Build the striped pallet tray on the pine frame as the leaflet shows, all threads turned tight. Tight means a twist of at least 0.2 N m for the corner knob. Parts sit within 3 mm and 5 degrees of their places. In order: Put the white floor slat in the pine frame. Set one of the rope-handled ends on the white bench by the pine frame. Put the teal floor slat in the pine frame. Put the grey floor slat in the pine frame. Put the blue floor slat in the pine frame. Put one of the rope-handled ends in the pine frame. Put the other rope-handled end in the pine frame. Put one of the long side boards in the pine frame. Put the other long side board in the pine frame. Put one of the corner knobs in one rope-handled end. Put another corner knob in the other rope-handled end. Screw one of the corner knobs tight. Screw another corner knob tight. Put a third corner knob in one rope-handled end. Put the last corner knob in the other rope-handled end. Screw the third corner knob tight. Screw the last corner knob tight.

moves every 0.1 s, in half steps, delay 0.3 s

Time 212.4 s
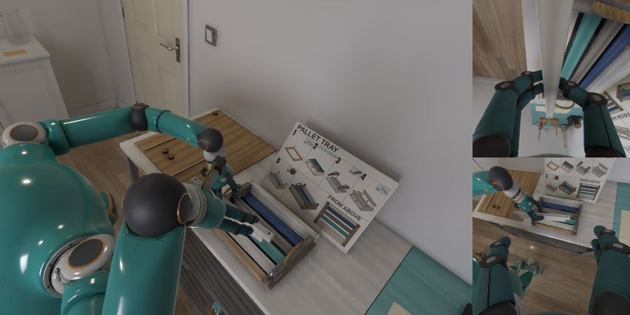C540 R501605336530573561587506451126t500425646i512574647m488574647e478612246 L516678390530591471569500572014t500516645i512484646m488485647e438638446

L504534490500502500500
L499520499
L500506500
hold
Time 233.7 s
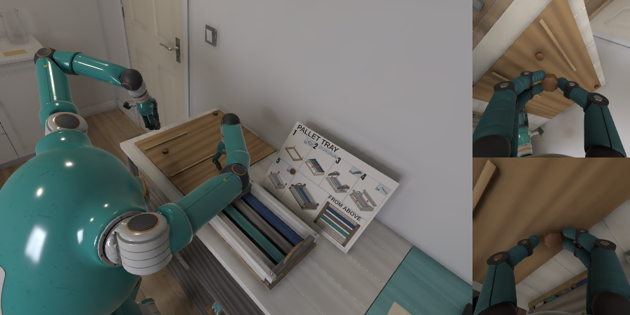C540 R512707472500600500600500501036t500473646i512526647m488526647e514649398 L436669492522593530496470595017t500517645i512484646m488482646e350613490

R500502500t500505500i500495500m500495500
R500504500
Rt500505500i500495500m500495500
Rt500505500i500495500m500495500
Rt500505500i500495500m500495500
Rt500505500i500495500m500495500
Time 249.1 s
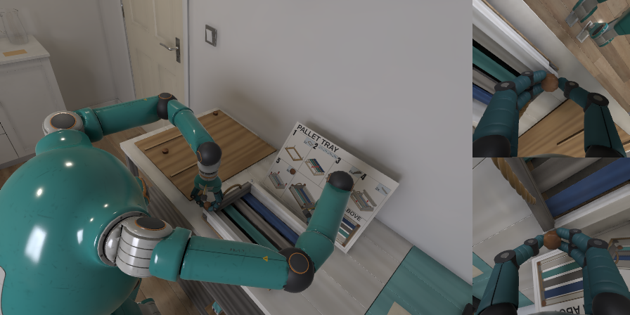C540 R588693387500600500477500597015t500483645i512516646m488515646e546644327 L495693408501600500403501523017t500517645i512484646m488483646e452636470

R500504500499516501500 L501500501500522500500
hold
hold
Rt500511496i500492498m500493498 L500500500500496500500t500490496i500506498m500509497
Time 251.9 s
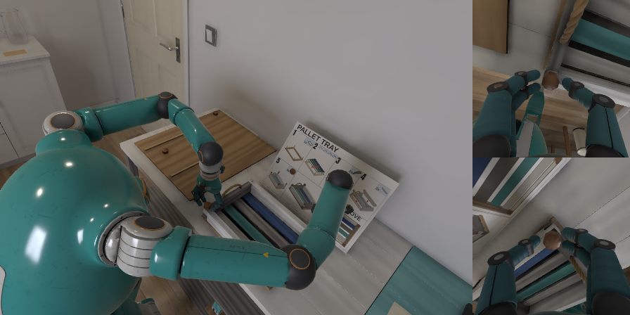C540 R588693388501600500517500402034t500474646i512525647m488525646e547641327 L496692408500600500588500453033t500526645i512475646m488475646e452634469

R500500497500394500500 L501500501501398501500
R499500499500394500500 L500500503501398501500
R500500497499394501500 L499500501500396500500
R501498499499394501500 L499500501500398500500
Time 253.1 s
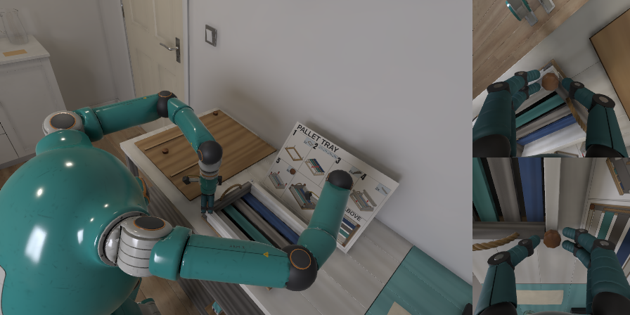C540 R588692387501600500570499571034t500474646i512525647m488525646e547639326 L496692409500600500495500600033t500526645i512475646m488475646e452634470

hold
Rt500504500i500496500m500497500 Lt500496500i500504500m500504500
Rt500505500i500495500m500496500
R497500500t500505500i500495500 L501500499t500496500i500504500m500504500
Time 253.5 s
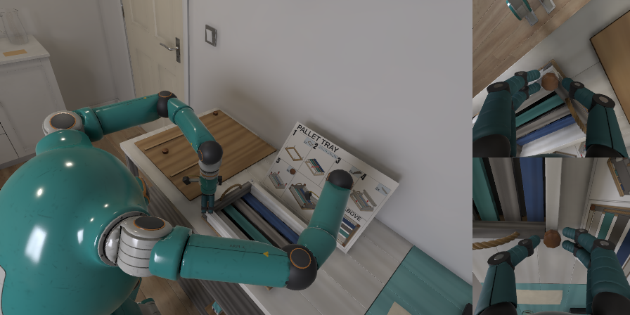C540 R588692387500600500570500572034t500474646i512525647m488525646e547639326 L496692409500600500494500600033t500526645i512475646m488475646e452634470

Rt500505500i500495500m500496500 Lt500496500i500504500m500504500
Rt500505500i500495500m500496500 Lt500496500i500504500m500504500
Rt500505500i500495500m500496500 Lt500496500i500504500m500504500
Rt500505500i500499500m500496500 L500500500500502500500t500501500i500504500m500504500
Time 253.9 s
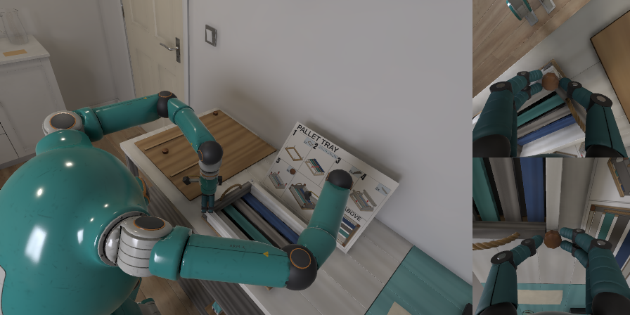C540 R588692387501600499570500571026t500479646i512521647m488522646e547639326 L496692409500600500495500600026t500522645i512479646m488479646e452634470

R500500500500508500500t500505498i500496498m500497499 L499500499500508500500t500501500i500505500m500499500
R500502500501546499500t500510496i500492497m500493498 L500500500500544500500t500496499i500502499m500502499
R500502500501586499500t500515493i500487495m500489496 L501500501499582499500t500489497i500504498m500506498
R500500500501604499500i500488496 L503502500499600499500t500484494i500508496m500511496
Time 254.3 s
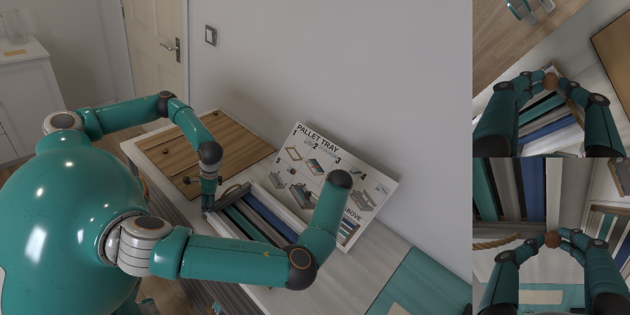C540 R588692387501600500571500571020t500482646i512519647m488520647e547639326 L496692409500600500496500600021t500520646i512482647m488482647e452634470

R501500501501606499500i500487496m500488496 L501502499500604500500t500487495i500508497m500510497
R501500501501608499500t500514494 L501500496500604500500t500487495i500508497
R501500501501608499500i500488496 L501500496500604500500t500486494i500509497m500511496
R500500500501608499500 L500500497500604500500
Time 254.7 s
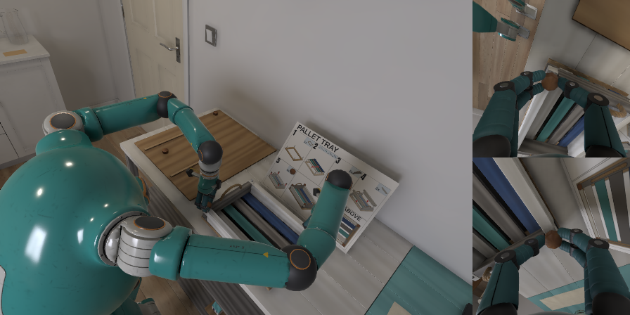C540 R587692388501600500599499515018t500484645i512518646m488519646e547640326 L496692409500600500554500584017t500518645i512484646m488482646e452634470

R501500499501608499500 L500500497500604500500
R501500499500608500500 L500500497500604500500
R501500499500608500500 L499500499499604499500
R501500501500608497500 L499500499497606500500
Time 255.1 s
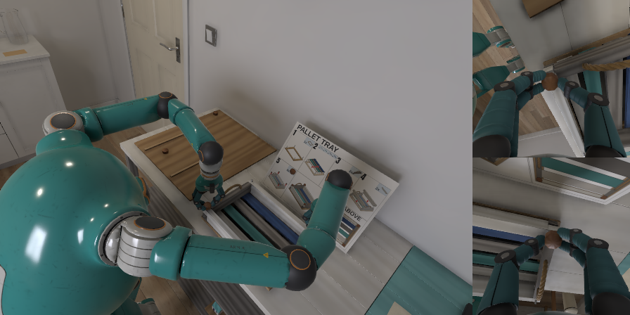C540 R588692388501600500578500438017t500483645i512517646m488518646e547640326 L496692409500600500598500520017t500518645i512484646m488482646e452634469

R501500501500608497500 L499500499500604500500
R500500500501608499500 L497500497500604500500
R500500500501606499500 L496500499500604500500
R500500500501608499500 L497500500500606500500
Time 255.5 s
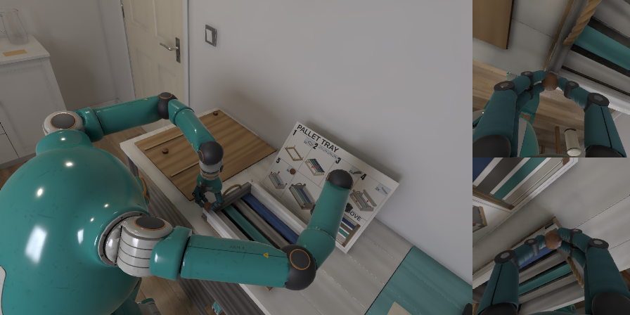C540 R588692388501600500508500400017t500483645i512517646m488518646e547641327 L497692408500600499583499444017t500518645i512484646m488483646e452635469

R500500500501608499500 L497500500500604500500
R500500500501608499500 L496500501500604500500
R500500500500608500500 L497502503500604500500
R500500500500608500500e500494500 L497502503500604500500
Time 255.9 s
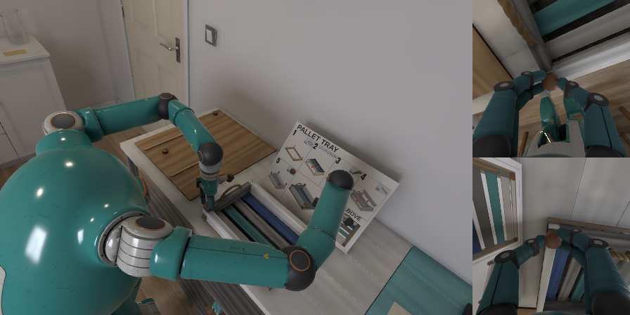C540 R589692388501600500432501426017t500483645i512517646m488518646e547642327 L496692408500600500518500402017t500518645i512484646m488482646e452635469

R500500500500606497500 L497500503500604500500
R500500500500606497500 L499500504499604501500
R500500500501608499500 L499502504499604501500
R500500500501608499500 L499502504500604500500
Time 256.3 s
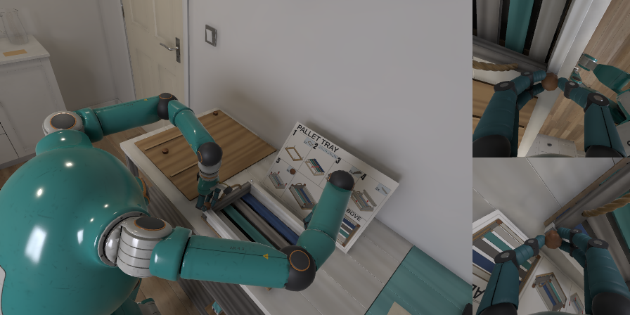C540 R589692387500600500400500500017t500483645i512517646m488518646e547642327 L496692408500600500443500418017t500518645i512484646m488482646e452635469

R500500500501608499500 L500500506500604500500
R500500500501608499500 L501500504500604500500
R500500500500608500500 L501502504500604500500
R500500500500608500500 L500502503500604500500
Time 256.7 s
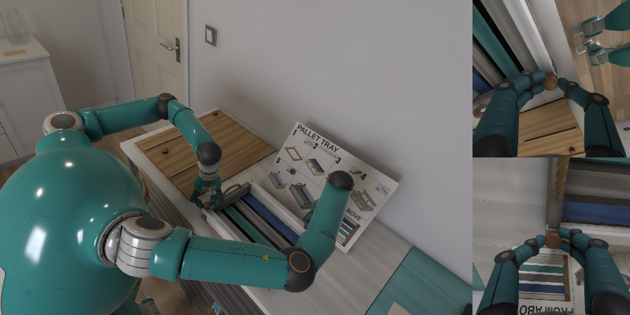C540 R588692387501600500431500573017t500483645i512517646m488518646e547642326 L495692408500600500401500484017t500517645i512484646m488482646e452636470

R500500500500602500500 L501500501499598501500
R500500500500564500500 L501500501499562501500
hold
hold
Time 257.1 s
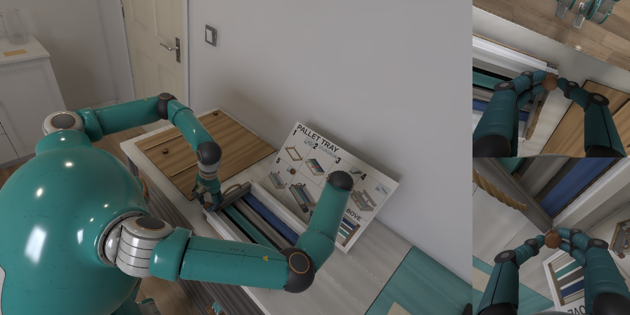C540 R588692387500600500506500600017t500483645i512517646m488518646e547643326 L495692409500600500419500558017t500517645i512484646m488482646e452636470

hold
R501500501499498499500t500507497i500494498m500495498 L501502501500498500500t500493498i500504499m500506499
R501500501499494499500t500499500i500499500m500499500 L501502501500494500500t500501500i500501500m500501500
R501500499500488500500t500499500i500502500m500502500 L500500500500488500500t500502500i500499500m500499500
R501500499500476500500t500498500i500503500m500503500 L500502500500476500500t500503500i500497500m500497500
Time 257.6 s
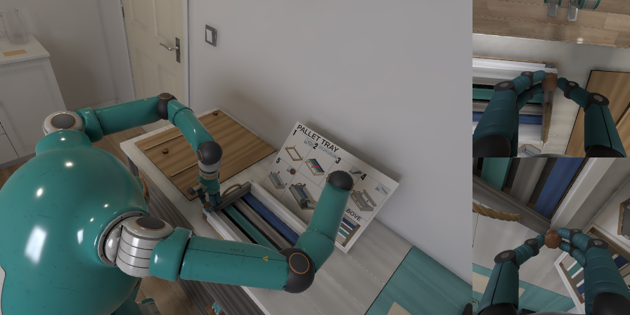C540 R588692387500600500524500597017t500483645i512517646m488518646e547643326 L495692409500600500431500572017t500517645i512484646m488482646e452636470

R501500499500444500500t500497500i500504500m500504500 L500502500500444500500t500503500i500496500m500496500
R503500500499410501500t500493500i500506500m500506500 L500500500500414500500t500505500i500494500m500494500
R501500501499396501500m500504500 L500500497501400501500t500505500i500493500m500496500e501492496
R499500501500394503500 L500500497501396501500i500495500
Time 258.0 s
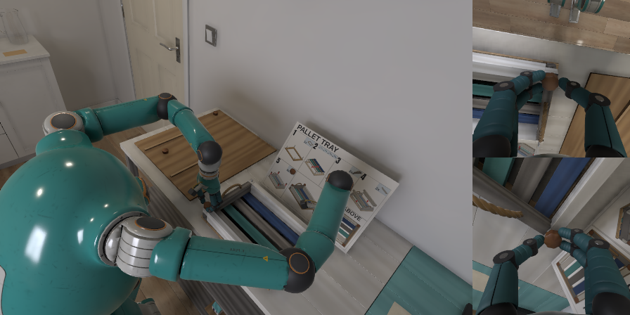C540 R588692387501600500514500599022t500481645i512520647m488520646e547643326 L496692409500600500423500564021t500520645i512482646m488481646e452636470

R500500500499394501500i500501500 L500500497500396500500m500499500
R501502501499394501500 L500502497500396500500
R500498503499394501500 L501498499501396499500
R500498503499394501500 L501498499501398499500
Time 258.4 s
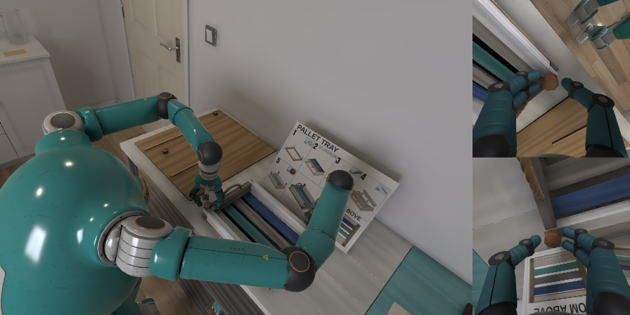C540 R588692387501600500444500583033t500475645i512525647m488525646e546642326 L496692409500600500400500498032t500525645i512476646m488476646e452635470

R501500501500392500500 L501500499500396500500
R501500501501394501500 L501500499500396500500
R500500500499394501500 L501500499500396500500
R499498501499394501500 L501500501500396500500
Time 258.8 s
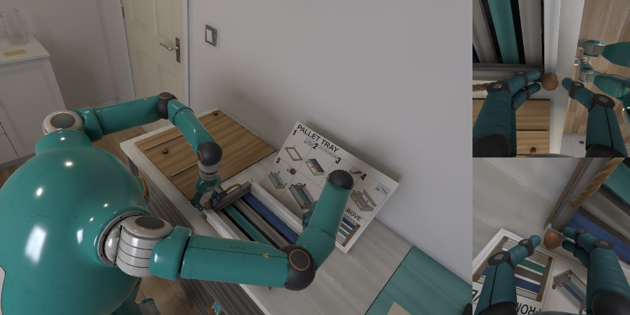C540 R588692388500600500401500516034t500474645i512525647m488525646e547641327 L496692408500600500431500428033t500526645i512475646m488475647e452635470

R499500501499394501500 L501500501500396500500
R499500501499394501500 L501500501500398500500
R499500501499394501500 L501500499500396500500
R497500500499394501500 L501500501501396501500
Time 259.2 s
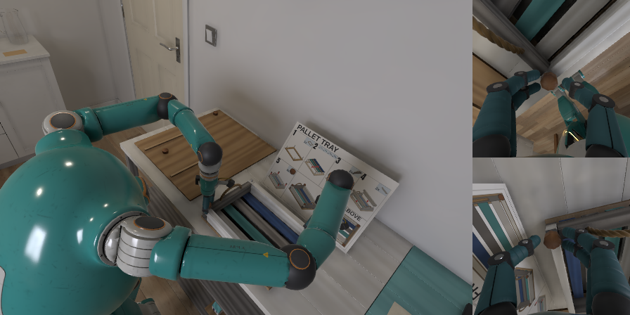C540 R589692388500600500420500440034t500474645i512525647m488525646e547641327 L496692408500600500503500400033t500526645i512475646m488475647e452635469

R497500500501394501500 L501500501501398501500
R499498499501394501500 L500500500500396500500
R499498499499394501500 L500500500500396500500e499492501
R499500499499394501500 L501500501500396500500
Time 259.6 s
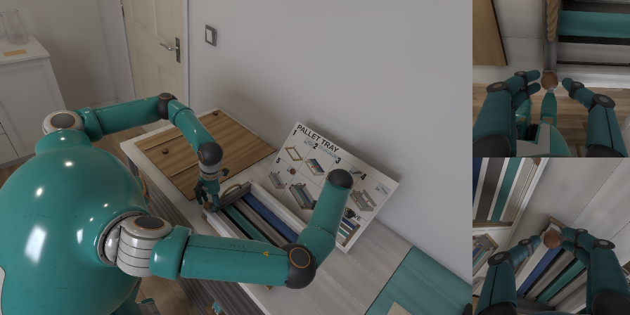C540 R588692388501600499488500401034t500474645i512525647m488525646e547640327 L496692408500600500573500432033t500526645i512475646m488475647e452635469

R500500500499394501500 L500500503500398500500
R499500499499394501500 L499502501501396501500
R499498499500394500500 L499500501501396501500
R500500497500394500500 L499500501500398500500
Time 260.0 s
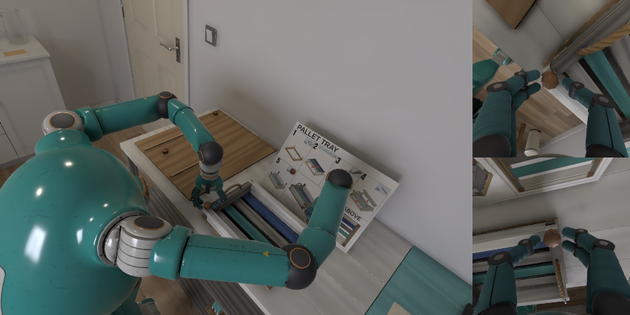C540 R588692388500600500564500423034t500474645i512525647m488525646e547639326 L496692408500600500600500504033t500526645i512475646m488475647e452634469

R500500497499392501500 L499500501500396500500
R500500500499392501500 L499500501500396500500
R501498499499394501500 L500500500501396501500
R501500499499402501500 L499500499501404501500
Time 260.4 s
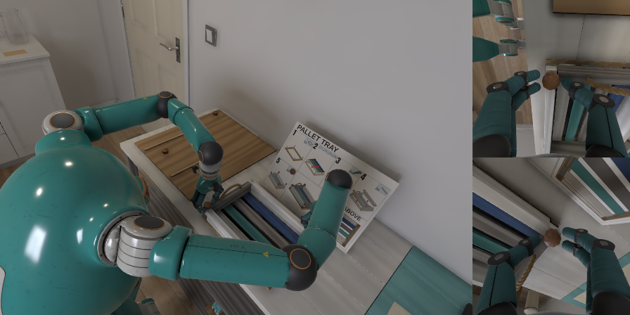C540 R588692388501600500600499493034t500474645i512525647m488525646e546639326 L496692409500600500568500573033t500526645i512475646m488475647e452634470

R500500500500438503500 L499500499500440500500
L499500501500480500500
R500500500500498500500
hold
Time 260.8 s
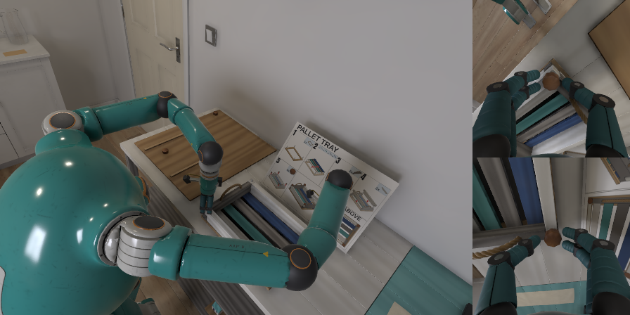C540 R588692387501600500575499566034t500474645i512525647m488525646e546639325 L496692409500600500497500600033t500526645i512475646m488475647e452634470

R500500500t500504500i500495500m500497500 Lt500496500i500503500m500504500
Rt500505500i500494500m500496500 Li500504500m500505500
Rt500505500 L501500501t500496500
R499500501t500505500i500494500m500496501 Lt500496500i500504500m500505500
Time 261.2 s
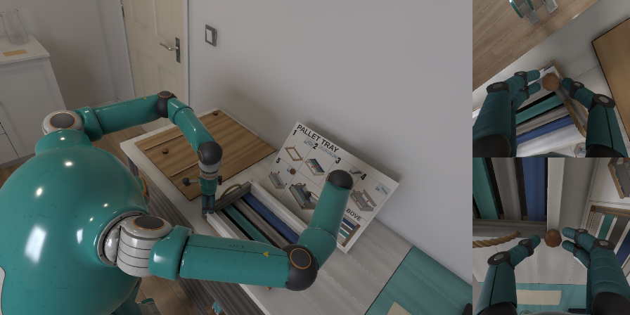C540 R588692387500600500568500573034t500474645i512525647m488525646e546639326 L496692409500600500488500599033t500526645i512475646m488475647e452634470

Rt500505500i500494499m500496500 L500500503t500496500i500504500m500505500
R499500501t500505500i500499499m500496500 Lt500496500m500505500
Rt500501500i500498499m500499500 Lt500496500i500504500m500501500
Rt500505498i500494498m500495499 Lt500501500i500504500m500500499
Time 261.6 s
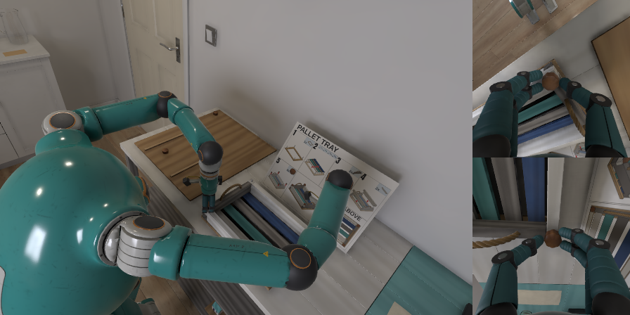C540 R587692388500600500569500573023t500480645i512519647m488521647e547639326 L496692409500600500489500599023t500521645i512479646m488481647e452634470

R500500500500508500500t500509496i500490497m500492497 L500500500500508500500t500497499i500501500m500504499
R500500500500546500500t500510496i500490497m500491497 L500500500500544500500t500492497i500505498m500509497
R499500501501586499500t500510496m500491497 L500500500500584500500t500488496i500507497m500510497
R499500501501604499500 L501500499500602500500t500490496
R500500500501606499500t500510496i500490497 L501500499499604499500t500490496m500509497
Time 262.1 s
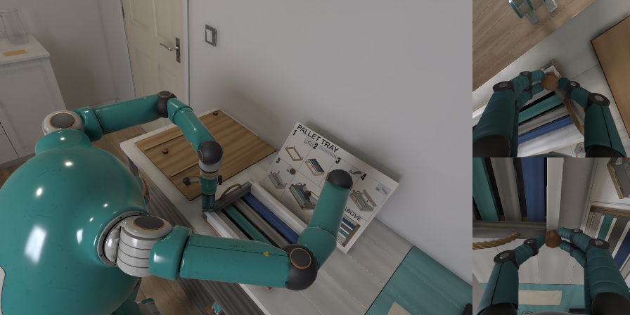C540 R587692388500600500570500571019t500482645i512518647m488519647e547639326 L496692409500600500491500600021t500520646i512481647m488481647e452634470

R501500501500608500500t500511496m500491497 L501500499499606499500t500489496i500507498m500510497
R501500501500610500500t500512496i500489497m500490497 L500500500500606500500t500488495i500508497m500511496
R500500500500608497500t500513495i500488496 L499500499500606500500t500486495i500510497m500512496
R500500500500608497500t500514494m500489496 L500500497500606500500
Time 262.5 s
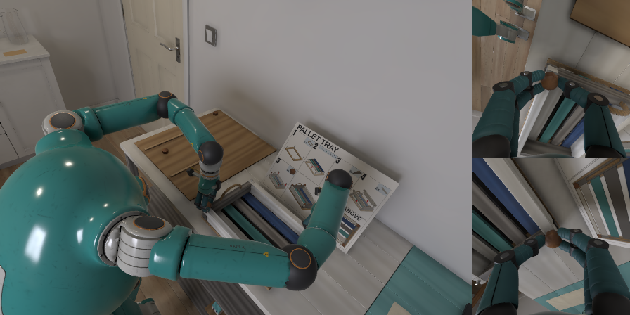C540 R587692388501600500600499507018t500483645i512517647m488519646e546639326 L496692409500600500557500582018t500518645i512482646m488483646e452634470

R500500500501610499500 L499500499500606500500
R501500499501610499500 L499500499500606500500
R501500499500608500500i500487495 L499500499500606500500
R501502499500608500500 L499500499500606500500
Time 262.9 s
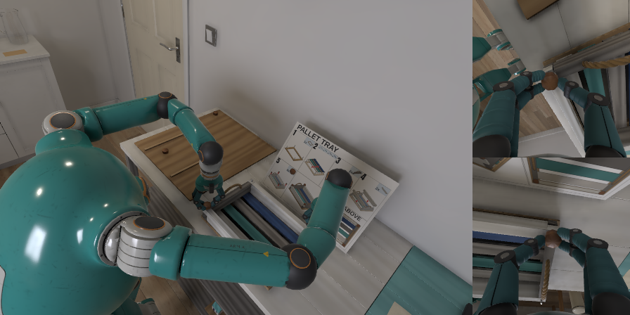C540 R588692388501600500573500432017t500483645i512517647m488518646e547640327 L496692409500600500599500515017t500517645i512483646m488483646e452635470

R500502500500610497500 L499500499500606500500
R500500500500608497500 L499502499497606500500
R500500500501608499500 L500502500497606500500
R500502500501608499500 L500500500500606500500
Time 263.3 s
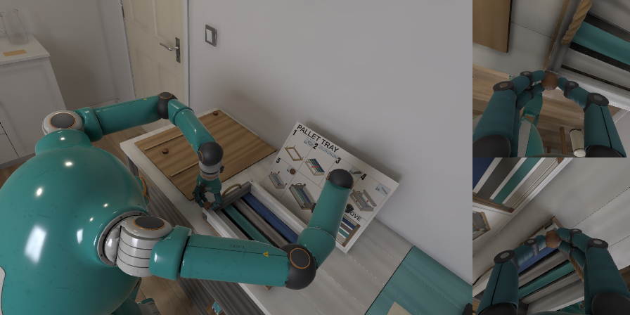C540 R588692388500600500499500400017t500483645i512517647m488518646e547640327 L496692409500600500579500439017t500517645i512483646m488483646e452635469

R500500500500608500500 L500500500500606500500
R500500500500608500500 L500502500500604500500
R500502500501608499500 L500500500499606499500
R500500500501608499500 L500500500499606499500
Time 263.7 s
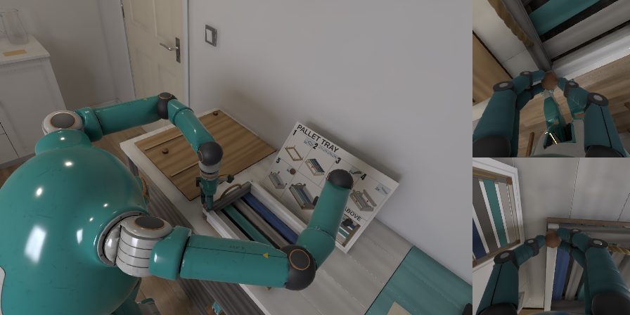C540 R588692388501600500426501433017t500483645i512517647m488518646e546641327 L496692408500600500511500401017t500517645i512483646m488483646e452635469

R500500500501608499500 L500502500500606500500
R500502500501608499500 L500502500500604500500
R500502500501608499500 L501500501500606500500
R500502500501608499500 L501502501499606501500
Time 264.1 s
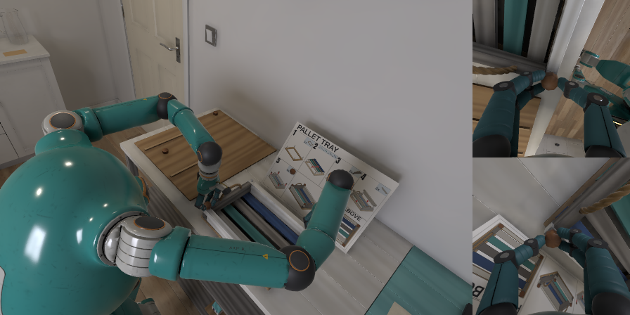C540 R588692388501600500400501509017t500483645i512517646m488518646e546642327 L496692408500600500436500423017t500517645i512483646m488483646e452635470

R500502500501610499500 L501502501499606501500
R500502500500610500500 L501502501499606499500
R500502500500608500500 L501502501499606499500
R501502501501600499500i500489496m500490497 L503502500500598500500
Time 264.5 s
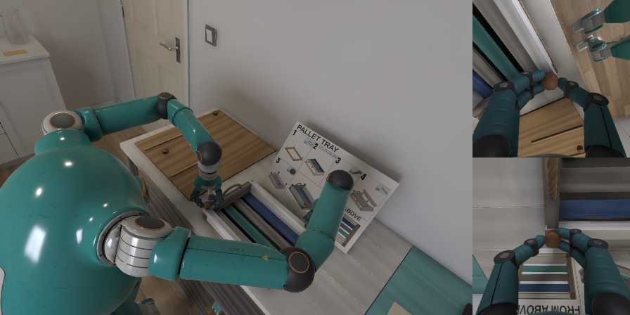C540 R588692387501600500439500579017t500483645i512516646m488518646e546642326 L495692409500600500400500492017t500517645i512483646m488483646e452635470

R501502501501562499500 L501502499500562500500
R501502501500522500500
hold
hold
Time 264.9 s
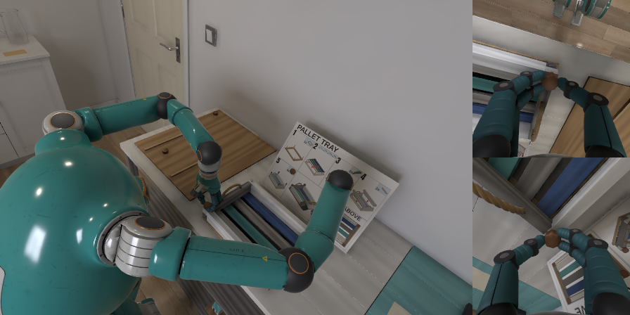C540 R588692387500600500515500599017t500483645i512516646m488517646e546643327 L496693409501600500424501565017t500517645i512483646m488483646e451636470

R503502500501496499500t500511496i500492498m500493498 L501502499500498500500t500489496i500507498m500509498
R503502500501494499500t500504499i500497499m500498499 L501502499500494500500t500496499i500502499m500503499
R503502500500488500500t500499500i500501500m500501500 L501502499500488500500t500501500i500499500m500499500
R503502500500474500500t500498500i500502500m500502500 L500502500500476500500t500502500i500498500m500498500
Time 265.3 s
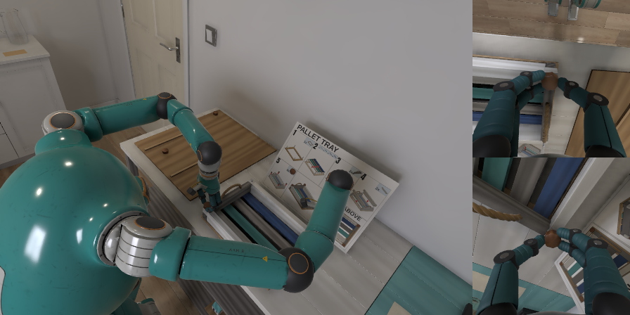C540 R588692387500600500525500597017t500483645i512516646m488517646e546644327 L496693409501600500430501572017t500517645i512483646m488483646e451636470

R503502500499442501500t500497500i500503500m500503500 L500502500501444501500t500503500i500496500m500497500
R501500499499410501500t500496500i500504500m500505500 L499500499501412501500t500504500i500496500m500496500
R500500500500396500500t500494500i500506500m500506500 L500500497500398500500t500506499i500494500m500494499
R501498501500394500500m500504500 L501500499500398500500t500505500m500495500
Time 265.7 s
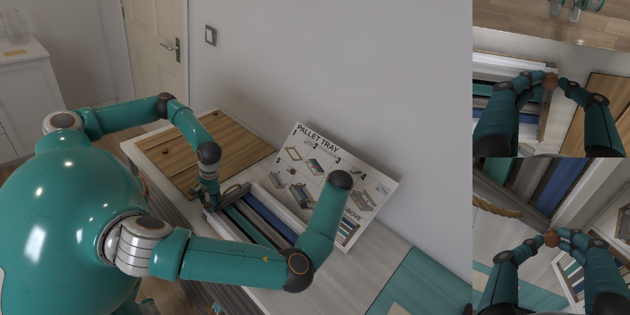C540 R588692387501600500514500599021t500480645i512518647m488519646e546643326 L496693409501600500424501565021t500520646i512482646m488482647e451636470

R501500501499394501500 L500500500500396500500i500497500
R501500501499394501500 L500500500500396500500
R500500503499394501500 L501500499500396500500
R499500501499394501500 L501500499500398500500
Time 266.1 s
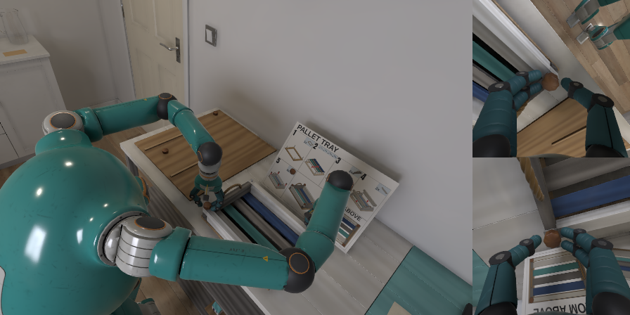C540 R588692387501600500443500582032t500475645i512524647m488524646e546643326 L496693409500600500400500498031t500525645i512476646m488476646e452636470

R499502501499392501500 L501500499500396500500e501492499
R501500501499394501500 L500500500500396500500
R500500503499394501500 L500500500500396500500
R499500501500394503500 L500500500501396501500
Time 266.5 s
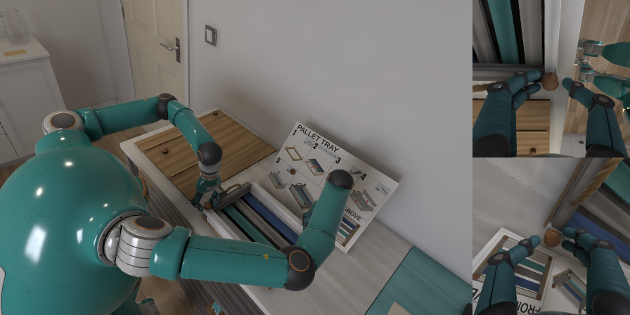C540 R588692388501600500401501516034t500474645i512525647m488524646e546642327 L496693408500600500431500428034t500526646i512475646m488475647e452636470

R499500501500394503500 L503500500501398501500
R500500500500394500500 L503500500500398500500
R499500501500394500500 L501500501501396499500
R497500500499394501500 L501500501501396501500
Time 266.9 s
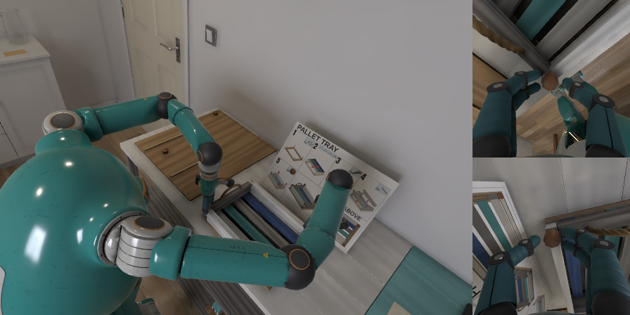C540 R588692388500600500421500439034t500474645i512525647m488524646e547641327 L496693408500600500503500400034t500526646i512475646m488475647e452635470

R497500500499394501500 L501500501500396500500
R497500500499392501500 L500500500500396500500
R499500501499392501500 L499500501500396500500
R500500500500394503500 L500500503501398501500
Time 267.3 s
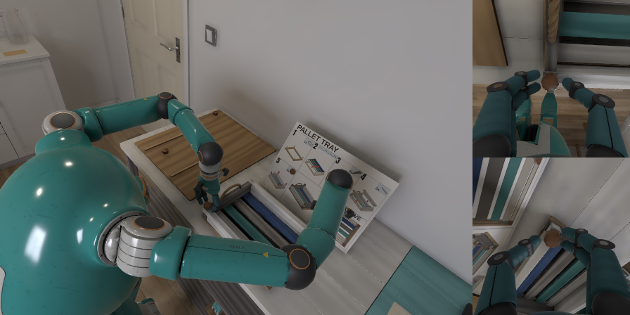C540 R588692388501600500490500401034t500474645i512525647m488524646e547641327 L496693409500600500573500432034t500526646i512475646m488475647e452635469

R499500499500394503500 L500500503501396501500
R499500499500394500500 L500500500500396500500
R499500499500394500500 L500500500500396500500
R500500497499394501500 L499500501500396500500
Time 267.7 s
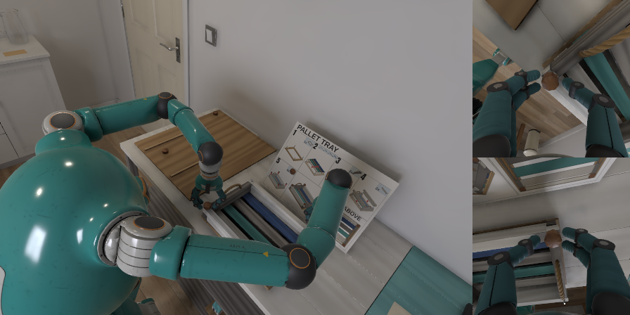C540 R588692388500600500566500425034t500474645i512525647m488524646e547640327 L496693409500600500600500504034t500526646i512475646m488475647e452635470

R501500499499394501500 L499500501500398500500
R501500499499394501500 L499500501500398500500
R501500499499392501500 L499500501501396501500
R501500499499402501500 L499500501501404501500
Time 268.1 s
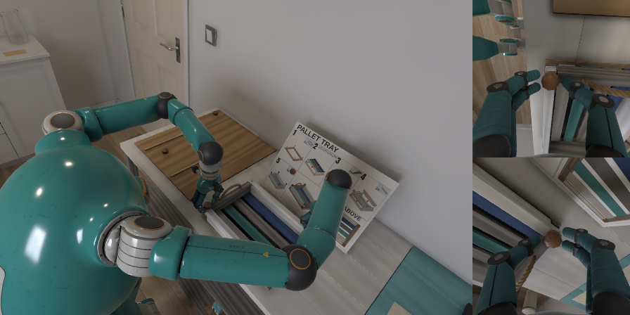C540 R587692388501600500600499505034t500474645i512525647m488524646e547640326 L496693409500600500560500580034t500526646i512475646m488475647e452635470

R500500500500438500500 L499500499500440500500
hold
L500500500500496500500
hold
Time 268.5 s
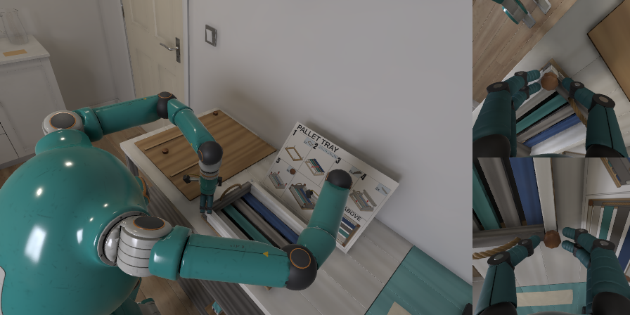C540 R588692388501600500574500568034t500474645i512525647m488524646e547639326 L496693409500600500497500600034t500526646i512475646m488475647e452635470

hold
R499500499t500504500i500495500m500497500 L500500500500502500500t500496500i500503501m500505500
Rt500505500m500496500 Lt500495500i500504501
Ri500494500 L501500499t500495500i500504500m500506500
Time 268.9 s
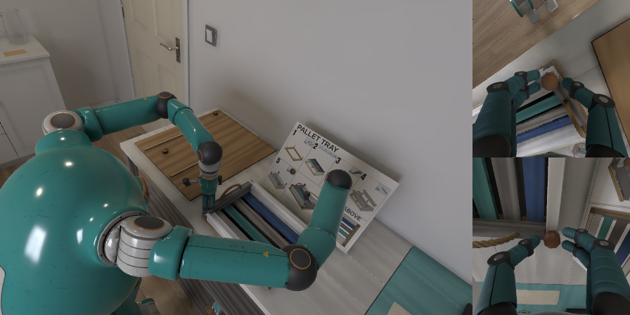C540 R587692388501600500567499574034t500474645i512525647m488524646e547639326 L496693409500600500487500599034t500526646i512475646m488475647e451635470

Rt500505500i500494500m500496500 Lt500495500i500506500m500506500
Rt500505500i500494500m500496500 Lt500495500i500506500m500505500
Rt500505500i500494499m500496500 Lt500495500m500506500
Rt500501500i500499499m500501500 Lt500500499m500501500
